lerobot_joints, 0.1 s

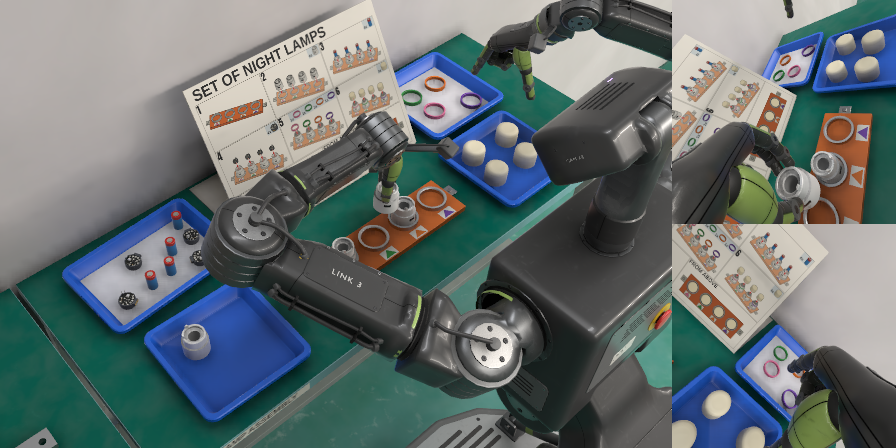R joints 104 78 -80 120 84 -78 34, 432 -309 171, -1 0 -100, 98 18 -1, 72, tips 15 -12 123, 15 106 124, 6 43 74, -10 40 66, -21 39 60. L joints 116 33 -104 119 83 -53 47, 409 6 123, -1 1 -100, -69 72 2, 30, tips 15 -22 124, 24 -68 125, 6 -67 125, -10 -42 56, -22 -42 51. Torso joints 289. Base. Camera -256 712 1106, 50 -44 -75, -66 -75 0
{"right_j1.pos": 103.8, "right_j2.pos": 77.5, "right_j3.pos": -80.4, "right_j4.pos": 120.3, "right_j5.pos": 84.1, "right_j6.pos": -77.7, "right_j7.pos": 34.2, "right_grip.pos": 75, "right_thumb_x.pos": 15.1, "right_thumb_y.pos": -12.3, "right_thumb_z.pos": 123.0, "right_index_x.pos": 15.5, "right_index_y.pos": 105.5, "right_index_z.pos": 123.8, "right_middle_x.pos": 5.9, "right_middle_y.pos": 43.4, "right_middle_z.pos": 74.0, "right_ring_x.pos": -10.1, "right_ring_y.pos": 40.2, "right_ring_z.pos": 66.4, "right_little_x.pos": -21.4, "right_little_y.pos": 39.1, "right_little_z.pos": 59.9, "left_j1.pos": 115.5, "left_j2.pos": 32.9, "left_j3.pos": -103.6, "left_j4.pos": 119.3, "left_j5.pos": 83.5, "left_j6.pos": -52.9, "left_j7.pos": 46.7, "left_grip.pos": 31, "left_thumb_x.pos": 15.0, "left_thumb_y.pos": -22.5, "left_thumb_z.pos": 124.0, "left_index_x.pos": 24.0, "left_index_y.pos": -67.8, "left_index_z.pos": 125.2, "left_middle_x.pos": 6.2, "left_middle_y.pos": -66.8, "left_middle_z.pos": 125.3, "left_ring_x.pos": -10.1, "left_ring_y.pos": -42.0, "left_ring_z.pos": 56.1, "left_little_x.pos": -21.9, "left_little_y.pos": -41.8, "left_little_z.pos": 50.9, "t1.pos": 289.0, "forward.pos": 0.0, "left.pos": 0.0, "turn_left.pos": 0.0}

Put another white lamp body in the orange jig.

{"right_j1.pos": 103.9, "right_j2.pos": 77.5, "right_j3.pos": -80.4, "right_j4.pos": 120.3, "right_j5.pos": 84.2, "right_j6.pos": -77.7, "right_j7.pos": 34.2, "right_grip.pos": 75, "right_thumb_x.pos": 14.9, "right_thumb_y.pos": -12.0, "right_thumb_z.pos": 123.1, "right_index_x.pos": 15.7, "right_index_y.pos": 105.6, "right_index_z.pos": 124.2, "right_middle_x.pos": 5.9, "right_middle_y.pos": 43.4, "right_middle_z.pos": 73.9, "right_ring_x.pos": -10.1, "right_ring_y.pos": 40.4, "right_ring_z.pos": 66.3, "right_little_x.pos": -21.1, "right_little_y.pos": 38.3, "right_little_z.pos": 60.4, "left_j1.pos": 117.9, "left_j2.pos": 20.3, "left_j3.pos": -103.9, "left_j4.pos": 116.8, "left_j5.pos": 76.4, "left_j6.pos": -60.4, "left_j7.pos": 73.3, "left_grip.pos": 16, "left_thumb_x.pos": 17.2, "left_thumb_y.pos": -44.3, "left_thumb_z.pos": 118.1, "left_index_x.pos": 22.8, "left_index_y.pos": -56.3, "left_index_z.pos": 122.2, "left_middle_x.pos": 5.9, "left_middle_y.pos": -57.1, "left_middle_z.pos": 122.0, "left_ring_x.pos": -10.5, "left_ring_y.pos": -41.5, "left_ring_z.pos": 56.7, "left_little_x.pos": -21.6, "left_little_y.pos": -41.8, "left_little_z.pos": 50.8, "t1.pos": 288.3, "forward.pos": 0.0, "left.pos": 0.0, "turn_left.pos": 0.0}
